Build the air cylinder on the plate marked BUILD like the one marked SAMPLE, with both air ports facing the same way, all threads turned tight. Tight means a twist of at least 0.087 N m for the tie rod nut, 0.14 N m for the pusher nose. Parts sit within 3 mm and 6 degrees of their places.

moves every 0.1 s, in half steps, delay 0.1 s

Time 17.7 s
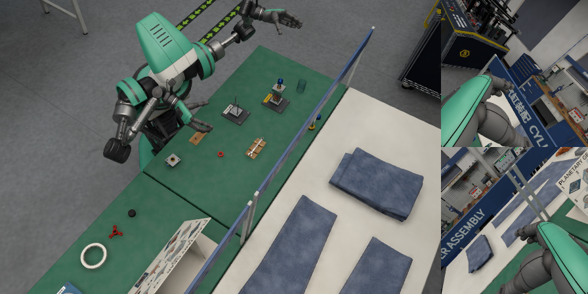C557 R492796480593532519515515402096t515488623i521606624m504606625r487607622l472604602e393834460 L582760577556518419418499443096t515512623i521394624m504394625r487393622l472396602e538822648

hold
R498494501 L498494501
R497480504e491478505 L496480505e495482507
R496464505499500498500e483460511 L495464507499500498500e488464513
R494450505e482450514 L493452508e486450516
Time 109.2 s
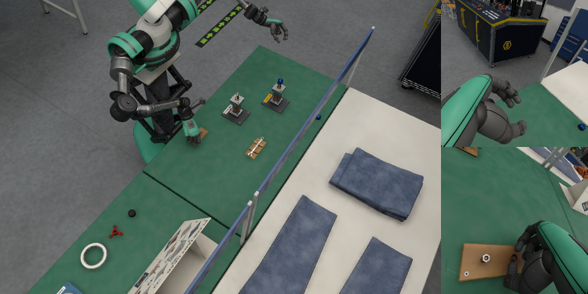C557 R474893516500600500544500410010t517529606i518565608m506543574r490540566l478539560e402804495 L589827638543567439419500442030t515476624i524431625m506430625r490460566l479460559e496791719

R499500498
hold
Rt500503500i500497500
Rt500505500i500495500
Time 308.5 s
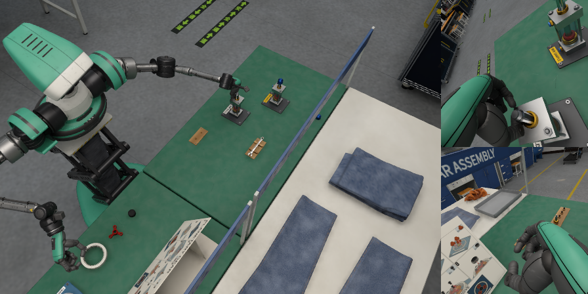C557 R383827338572567481475500403006t517532606i518562608m507543574r491540566l478539559e273798394 L526862568500600500460500408001t517465607i519442608m506456574r490460566l479461559e437825579

Li500505500
Lt500499499i500502499
Lt501495498i501504497m500500497r500499498l500500498
Lt501494497r500500497l501500497
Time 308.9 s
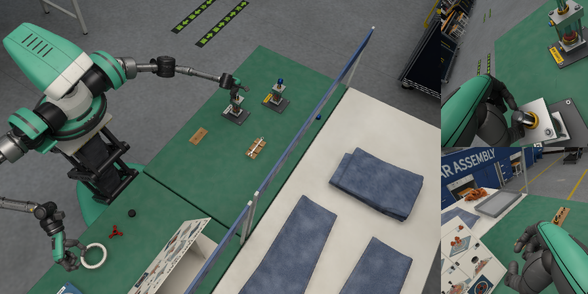C557 R383826339572567481475500403006t517532606i518562608m507543574r491540566l478539559e273798394 L526863569500600500460500408001t517467606i519446608m506457574r490460566l479461559e437825579

Lt500494498i501506497m500500497
L502500499500514500500m500500497r500500497l501499497
L504500500500536500500m500500497r500500497
L504502500500554500500t502493497i502507496m500500497l500500498
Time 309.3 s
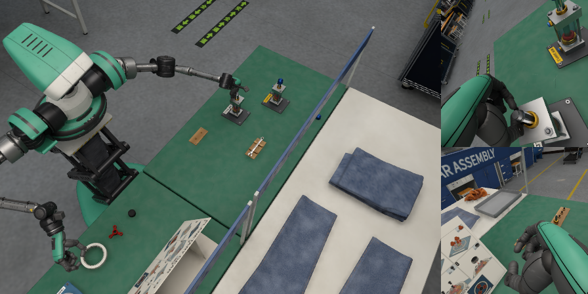C557 R383827338572567481475500403006t517532606i518562608m507543574r491540566l478539559e273798394 L526862569500600500457500410000t517466606i519445608m506456571r491460563l479461556e437824580

L504502500500564500500i501508495m500500497r499500497l500500498
L504502500498572501500t503491496i502509495m500500497l500500498e467456564
L504502500498578501500t502493496i501508495m500500497r500499497l500499498
L502502499500582500500t503492496i502508495m500500497r500499498l500499498
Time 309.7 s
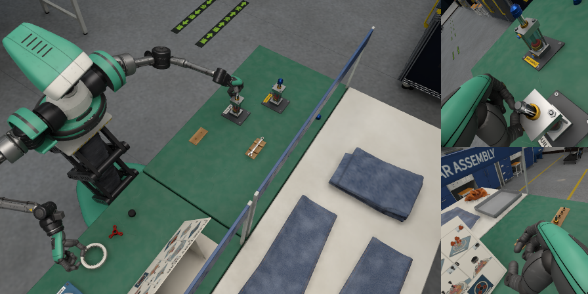C557 R383826339572567482475500403006t517532606i518562608m507543574r491540566l478539559e273798394 L527863569500600500416500445000t516465606i519446608m506456566r490460559l479460553e429815596

L501504497500584500500t502491495i501509494
L502502495498584501500t502490495i502511493m500499498r500499499l500499499
L502502495498580501500t503489495i503512493
L500500496500576500500i502513492r500499499
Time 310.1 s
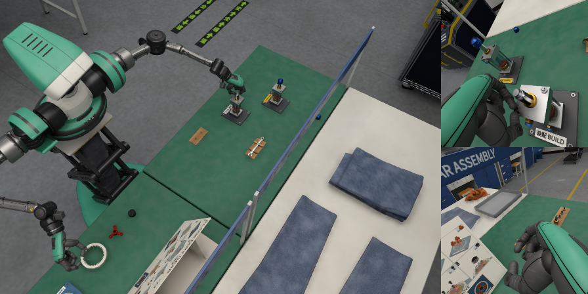C557 R384826339572567481475500403006t517532606i518562608m507543574r491540566l478539559e274798394 L528863569499600500400499505000t516464606i520445608m506456563r490459557l478459551e425802601

L501500497500574500500i502513492r499499499
L501502497500568500500t503489494
L499502498500562500500
L498502496500548500500
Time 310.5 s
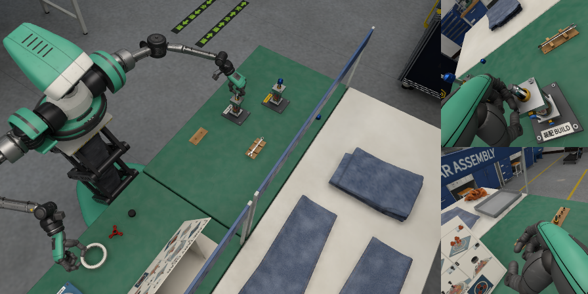C557 R383827338572567481475500403006t517532606i518562608m507543574r491540566l478539559e273798394 L528862569500600501413500550000t516465606i519445608m506455563r490458556l478458551e426811599

L498502496500524500500
hold
hold
L497502499499500503500
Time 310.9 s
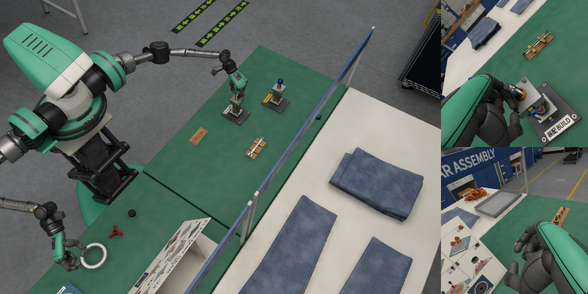C557 R383826338572567481475500403006t517532606i518562608m507543574r491540566l478539559e273798394 L529863568501600500426500568000t516465606i519445608m506455563r490458556l478458551e429816595

hold
hold
L497500499t502493497i502507496
L497496499500496500500t500499500i500501500
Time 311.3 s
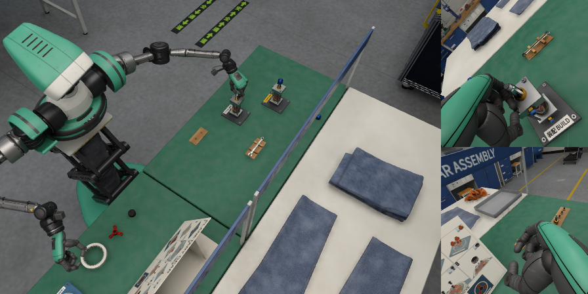C557 R383826338572567481475500403006t517532606i518562608m507543574r491540566l478539559e273798394 L529863568500600500427500568000t516465606i519445608m506455563r490458556l478458551e429816594

L496492502500472500500t500501500i500499500
L496490505501444502500t500502500i499498500e473442540
L495492503501430502500t500503500i499497500e482410536
L497494499500424500500t500504500i500497499e489414519
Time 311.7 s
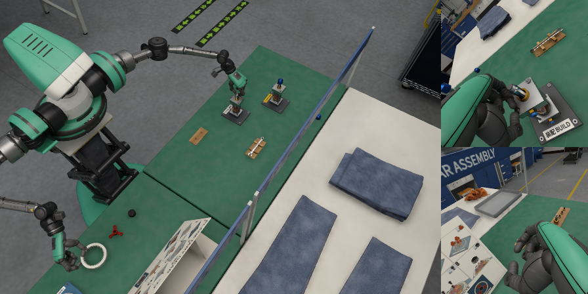C557 R384826338572567481475500403006t517532606i518562608m507543574r491540566l478539559e273798394 L528861569500600501414499551001t516465606i518443609m506455563r490458556l478458551e426810599

L496500497500420500500t500504500i499494499m500501504r500502502l500501502
L498498501499416498500t501501500m500500506r500502506l500501503
L497502504499410498500m500500506l501503504e508576485
L500498504499404498500m500500506l501501505
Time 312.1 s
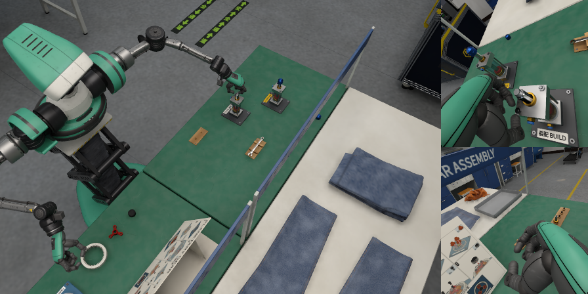C557 R383827338572567481475500403006t517532606i518562608m507543574r491540566l478539559e273798394 L527861569500600500401500486007t517469606i518437608m506456567r490460560l478459554e426806600

L498498501500404500500m500501505r500500502
L495504496500406500500r500500502l500500503
L496506493500414500500i500501500m500500502r500500502
L496508493501424502500r500500502l500500502
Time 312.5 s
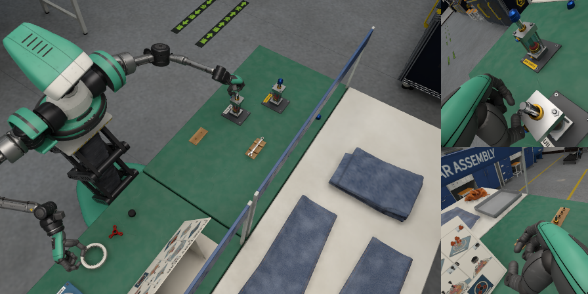C557 R383826339572567481475500403006t517532606i518562608m507543574r491540566l478539559e274798394 L527861570501600499427500431007t517468606i518437608m506457573r490460563l479461558e431820591

L495508496501446502500m500500501r500500502
L495504496501476502500
hold
L499500498
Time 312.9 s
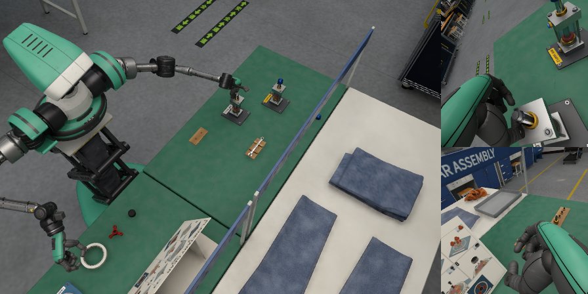C557 R384827338572567481475500403006t517532606i518562608m507543574r491540566l478539559e273798394 L526862569500600500460500409006t517468606i518437608m506457574r490460565l478461560e437825579

hold
Lt501495500i501505500
L500500500
Lt500496500i500505500
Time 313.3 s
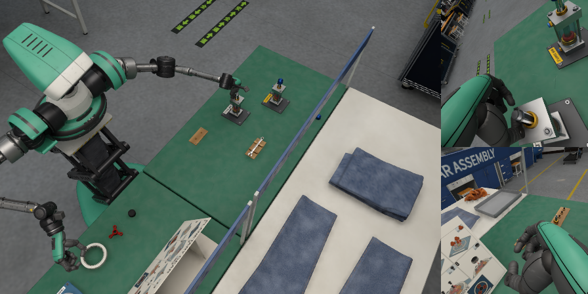C557 R383827338572567481475500403006t517532606i518562608m507543574r491540566l478539559e273798394 L526862568500600500459500409003t518466606i518440608m506457574r490460566l478461560e437825579

Lt500503500i500505500
L501500502500498500500t500503500i501505500
Li501505500
Lt500499499i500502498
